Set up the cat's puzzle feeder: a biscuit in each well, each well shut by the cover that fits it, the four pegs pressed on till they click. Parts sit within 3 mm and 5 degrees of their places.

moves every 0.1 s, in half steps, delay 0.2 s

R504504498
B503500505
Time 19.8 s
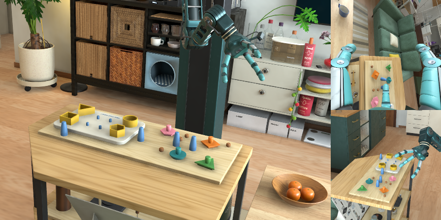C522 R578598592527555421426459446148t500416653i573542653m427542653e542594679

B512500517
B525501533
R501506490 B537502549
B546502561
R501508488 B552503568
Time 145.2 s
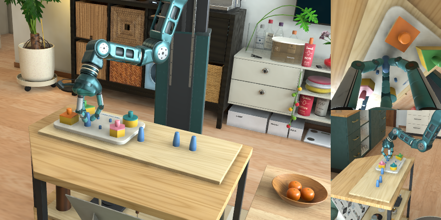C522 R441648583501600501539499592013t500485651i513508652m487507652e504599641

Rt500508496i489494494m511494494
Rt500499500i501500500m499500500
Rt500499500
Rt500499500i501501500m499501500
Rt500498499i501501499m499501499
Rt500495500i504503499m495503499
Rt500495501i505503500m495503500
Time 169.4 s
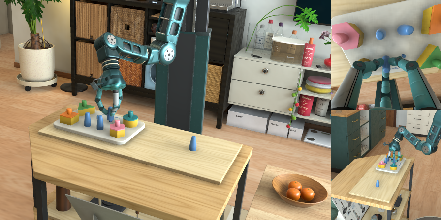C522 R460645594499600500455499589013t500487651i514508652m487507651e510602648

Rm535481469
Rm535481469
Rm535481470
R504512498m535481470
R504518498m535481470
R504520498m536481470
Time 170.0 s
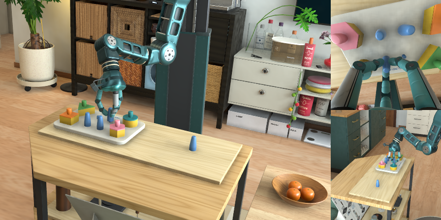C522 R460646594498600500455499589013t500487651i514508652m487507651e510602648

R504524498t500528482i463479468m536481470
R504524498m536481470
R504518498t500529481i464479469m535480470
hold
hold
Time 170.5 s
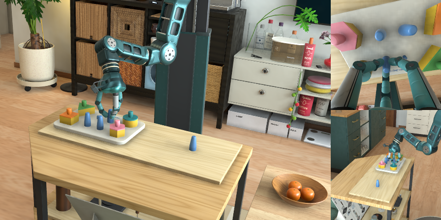C522 R460648594498600500455499589013t500487651i514508652m487508651e511602648

R504512498
R504506498
R504502498
R504498498
hold
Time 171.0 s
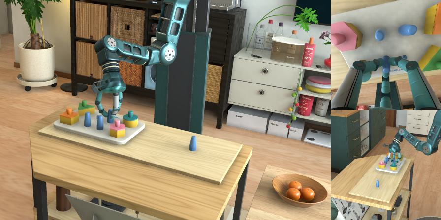C522 R460648594498600500455499589013t500487651i514508652m487507651e511602649

hold
Rt500522486i471483478m528484479
Rt500508496i489494494m510494494
Rt500499500i501500500m499500500
Rt500499500
Rt500499500i501501500m499501500
Rt500498499i501501499m499501499
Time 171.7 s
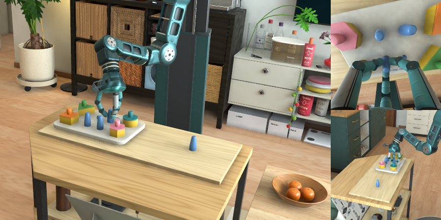C522 R460647594499600500455499589017t500485652i515509652m485508652e511602649

Rt500494500i504502500m496502500
Rt500493500i505503500m495503500
Rt500495501i504502500
hold
hold
Rt500499500
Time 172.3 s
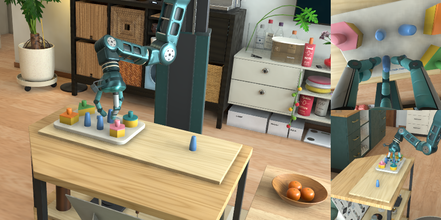C522 R461647594499600500455499589029t500478652i520512652m480511652e511602648

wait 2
R504470498
R504442498
R507440495498498502500
R515460494496498504500
R538474486487496507500
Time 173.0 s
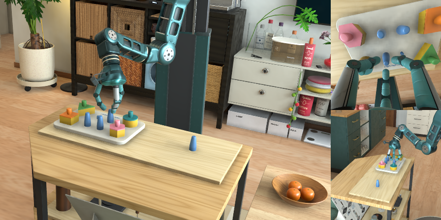C522 R460639594498600500455499589031t500476652i521512652m479512652e510602648

R563482476479494512500
R578492468470494515500
R584500465466492515500
R593504461467490511500
R599504456471486507500
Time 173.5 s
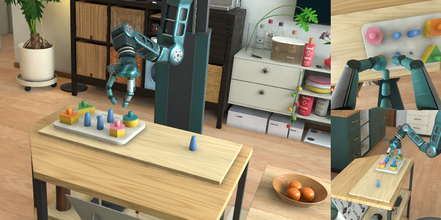C522 R473633588489598482450511586031t500476652i521512652m479512652e518604653

R604506451482484500500
R606506447490484495500
R606504445497484492500
R606504447499484490500
R608504445503484490500
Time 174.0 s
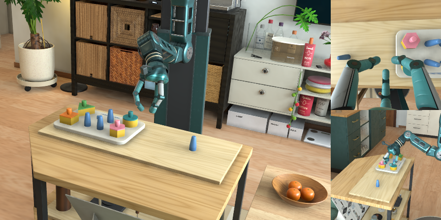C522 R498633576490592463440524576031t500476652i521512652m479512652e529604665

R606504445509484491500
R602508446515486492500
R596516450519488494500
R577528458517492496500
R555536470510494499500
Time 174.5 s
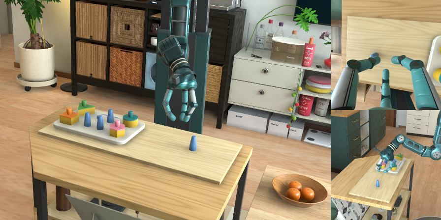C522 R524634562502595468432524569031t500476652i521512652m479512652e526604656

R532536485506496501500
R515530494
R504518498
hold
hold
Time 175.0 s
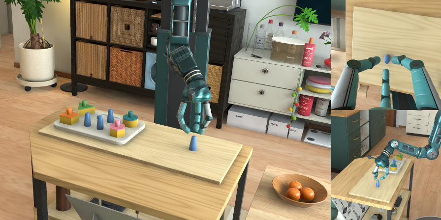C522 R534641557503597475429520567031t500476652i521512652m479512652e527603647

R504504498
hold
hold
R504504498
R504506498
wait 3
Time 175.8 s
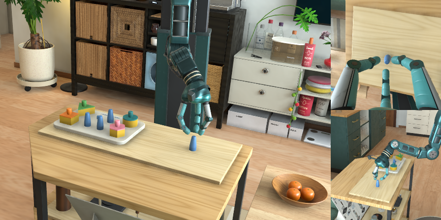C522 R534642557503597475429520567031t500476652i521512652m479512652e526603647

R504510498506500501500
R502518496514500501500
R503524494522500502500
R503528492526500505500
R505530494528500505500
R502528496524500505500
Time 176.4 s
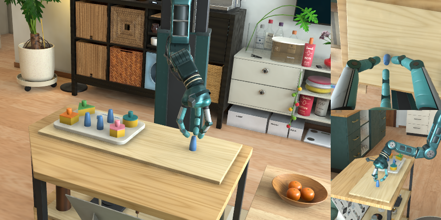C522 R534645557503599486429512569031t500476652i521512652m479512652e527602643

R502526498516500504500
R502524500
R502516500
hold
R504504498
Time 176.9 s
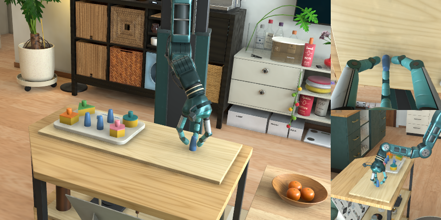C522 R534651557500600500428500570031t500476652i521512652m479512652e527600634

hold
R502504498502500500500t500502500i498499500m501499500
R502504498t500504500i496498500m503498500
Rt500504500
Rt500504500i496498500m503498500
Rt500504500i496498500m503498500
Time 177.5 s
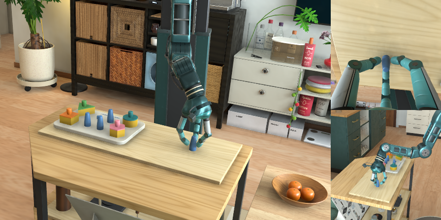C522 R534651557500600500428500570026t500479652i519511652m481511652e527600634

Rt500504500i496498500m503498500
Rt500504500i496498500m503498500
Rt500499500i501500500m503498500
Rm504498501
Rt500507497i491495496m507496497
Rt500519491i477486486m520488487
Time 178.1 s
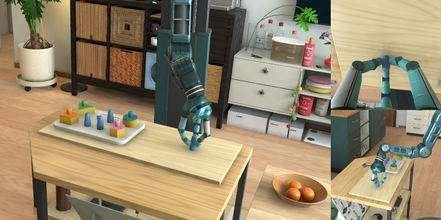C522 R534651557500600500428500570018t500483653i515509653m485509652e527600634

Rt500525487i470483479m526485479
Rt500523487
Rm525486481
hold
hold
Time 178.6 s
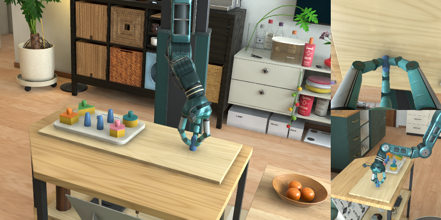C522 R534651557500600500428500570013t500485652i514508652m488507651e527600634

R502488498498502500500
R502468500494502499500
R498446504484504498500
R493434507474506495500
R485430512468506495500t500523486i470483478m526485480
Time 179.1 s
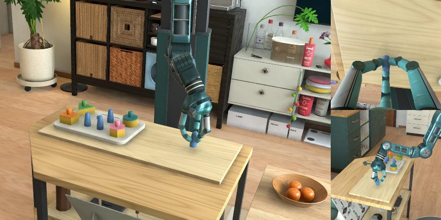C522 R534647557501600497429503570013t500485652i514508652m488507651e527600635

R474436517464506496500t500526484i467481474m529484477
R453454529464508498500t500529481i464480469m532482472
R430474539468512501500t500530480i463479468m533481471
R413490545481514504500
R404500548495516506500i463479467
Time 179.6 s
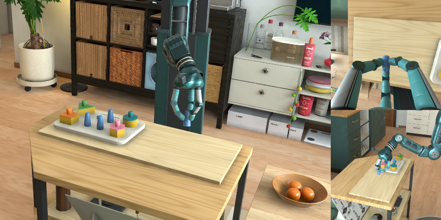C522 R525630562503594467434527570013t500485652i514508652m488507651e526604651

R403504546503518506500
R403506546505518509500
R402504548505518509500
R400504548505518509500
R398502548505518509500
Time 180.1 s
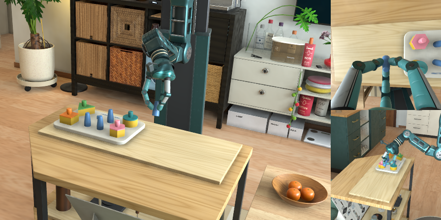C522 R499629575493592463443527578013t500485652i514508652m488507651e528604664

R398504548505518511500
R398504548507518509500
R401504546512518505500
R405502542522516498500
R410504537529512489500i462480467m533482472
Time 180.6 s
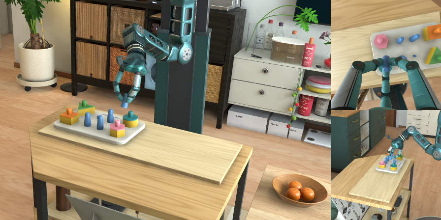C522 R472629588482593468454521586013t500486652i514508652m488507651e528604662

R420516530532510481500i462480467m533482472
R433528525530508479500i462480467m533482472
R454540517526506481500i462480467m533482472
R475548509520506484500i462480467m533482472
R492544503513504489500i462480467m533482472
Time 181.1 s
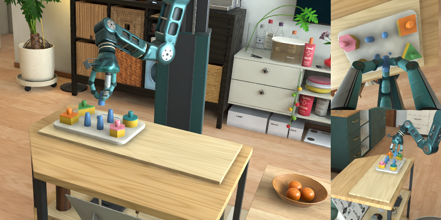C522 R451633598493599492464505593013t500486651i514508652m488507651e510602651

R500532500507502495500i462480467m533482472
R502518498t500528482i464481470m531484475
Rt500523487i469485478m525487483
Rt500522488i470485479m524488484
Ri470485479m524488484
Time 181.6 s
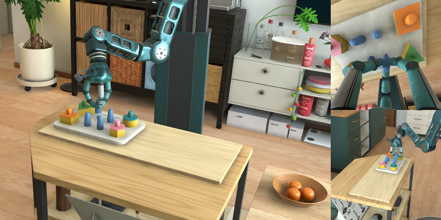C522 R448641599500600500467500594013t500485652i514508652m488507651e504600648

Rt500522487i470485479m524488483
Ri470486479m524488483
Ri470486479m524488484
Ri470486479m524488484
Ri470486479m524488484
Ri470486479m524488484
R502500498i470486479m524488484
Ri470486479m524488484
Ri470486479m524488484
Ri470486479m524488484
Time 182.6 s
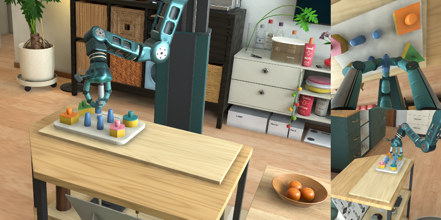C522 R448641599500600500467500594013t500485652i514508652m488507651e504600648

Ri470486479m524488484
Ri470486478m524488484
R504506498i469486478m524489484
R504514498i469486478m524489484
R506520501i469486478m524489484
R504522500500500502500i469486478m524489484
R504520498i469486478m524489484
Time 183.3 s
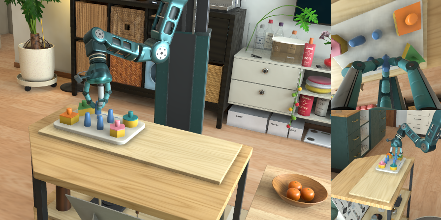C522 R448643599500600500467500594013t500485652i514508652m488507651e504600648

R504516498i469486478m524489484
R504512498t500524485i468485476m525488482
R504510500t500527483i465484472m529486479
Rt500529481i462482468m532484475
Rt500530479i461481466m533483473
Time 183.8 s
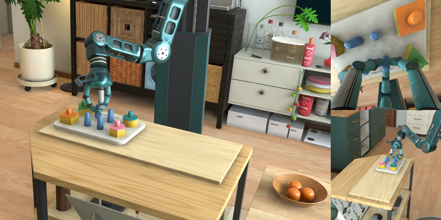C522 R448646599499600500467500594013t500485652i514508652m488507651e505601648

Ri461481466m533483473
R504508500i461481466m533483473
R504514498i461481466m533483474
R504518498i461481466m533483474
R504520500i461481466m533483473
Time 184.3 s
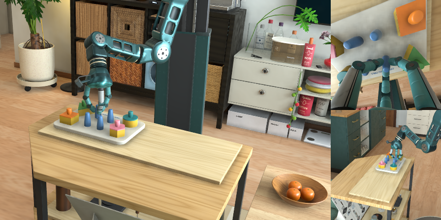C522 R448646599499600499467500594013t500486651i514508652m488507651e505601648

R504522500t500530480i461482466m533483473
R504524498i461482466m533484473
Ri461482466m533484473
Ri461482466m533484473
R504514500t500529481i464479469m533481470
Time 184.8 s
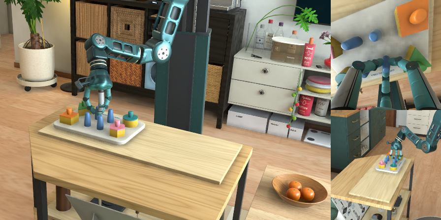C522 R448648599499600499467500594013t500486651i514508651m488507651e505601648

R504506500
R504502500
R502498498
R504496498
Rt500528483i466480472m531482474
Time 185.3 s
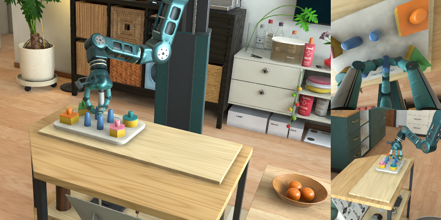C522 R449648599499600500467500594013t500486651i514508652m488507651e506601649

Rt500528482i465479471m532482473
Rt500530480i463479468m533481470
hold
Rt500516492i479488487m519489488
Rt500499500i499500500m501500500
Ri501500500m499500500
Rt500499499i501501499m499501499
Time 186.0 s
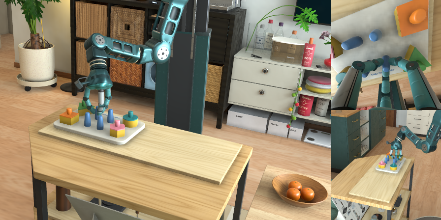C522 R448647599499600500467500594014t500485652i514508652m488507651e505601648

Rt500499499i501501499m499501499
Rt500498499i501501499m498501499
Rt500494500i504502500m495503500
R504502500t500495501m495503501
Rt500496501
Rt500498501m497501501
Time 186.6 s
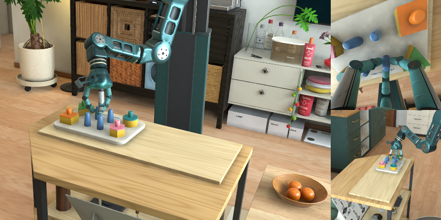C522 R449647599499600500467500594022t500481651i517510652m484509651e505601648

hold
hold
R504488498t500494500i505503500m494503500
R504470498t500488500i510506500m490506500
R504444498500502502500t500485500i513508500m487507500
R504428500496506504500t500490500
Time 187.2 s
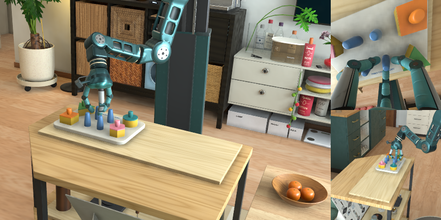C522 R449646599499600500467500594032t500475652i521512652m479512652e505601648

R508430505489514507500
R513440509483522512500
R521452514480526514500
R524460517480526516500
R528466519480526514500
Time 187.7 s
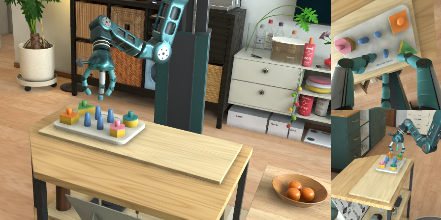C522 R449629600494600492476506597061t500461652i534519652m466519652e507602650

R530472519480524514500
R530476519485520512500
R528482519489516509500
R525488515491512505500
R519494510496508504500
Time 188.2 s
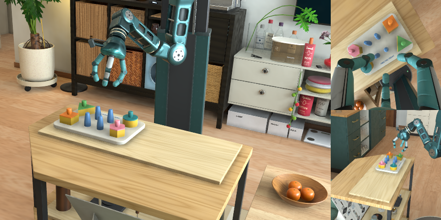C522 R455620605478595478495521598062t500461652i534520652m466520652e523604659

R512498503498504502500
hold
hold
hold
hold
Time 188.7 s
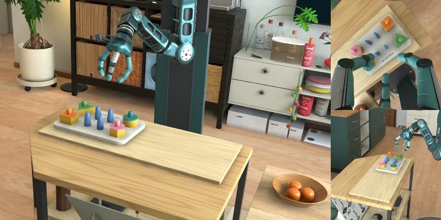C522 R458617608474593475501526597062t500461652i534520652m466520652e530604663

R507506495
hold
R507506495
hold
hold
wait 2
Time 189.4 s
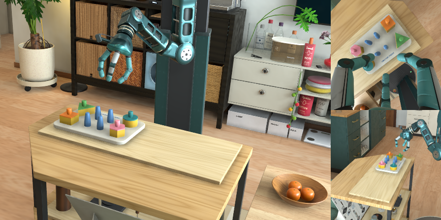C522 R458617608474593475501526597062t500461652i534520652m466520652e530604663

hold
hold
hold
hold
hold
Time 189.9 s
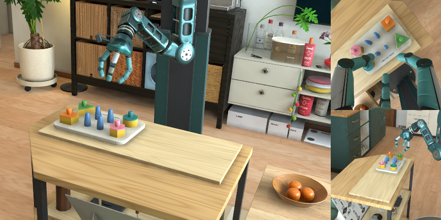C522 R458617608474593475501526597062t500461652i534520652m466520652e530604663

done
